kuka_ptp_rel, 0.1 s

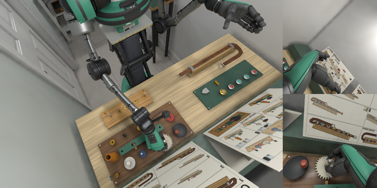R joints 36 12 -18 66 15 -55 39, 652 -176 46, 12 33 -94, 94 -34 0, 5, tips 15 32 124, 20 60 126, 6 44 70, -10 40 62, -21 39 56. L joints 3 -1 16 140 19 -55 74, 486 260 391, 80 -60 -5, -60 -80 -2, 96, tips 15 12 123, 21 -106 124, 4 -106 125, -13 -107 122, -28 -104 102. Torso joints 397. Base. Camera 684 -247 770, -40 14 -91, 51 86 -9

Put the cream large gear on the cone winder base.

R: GRIP(0.0)
R: SET_index({index_x -0.3, index_y -1.3, index_z -0.4})
R: SET_middle({middle_x 0.0, middle_y 0.0, middle_z -1.8})
R: SET_ring({ring_x 0.1, ring_y -0.1, ring_z -1.7})
